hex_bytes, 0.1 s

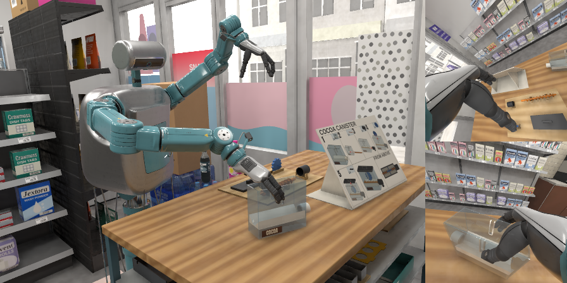R 160 373 966, 48 85 21, 40 0 -92, 62, tips 15 9 124, 21 86 126, 4 85 125. L 170 27 1360, 0 100 0, -93 0 37, 96, tips 15 12 123, 21 -106 124, 4 -106 125. Base. Camera 493, -1 21 98, 100 5 0

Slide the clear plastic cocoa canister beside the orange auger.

80080080080080080088480C8F07E78007B27F38007A17ED800800800800800800000800800800800800800800800800800800800
